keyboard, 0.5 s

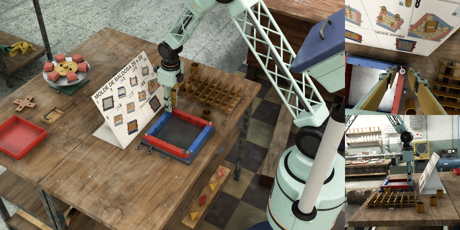R -12 1327 1509, 0 100 0, 48 0 88, 42. Base. Camera 1403, 0 68 73, 100 0 0

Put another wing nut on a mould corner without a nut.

> a15 r34 s22 q10 x5
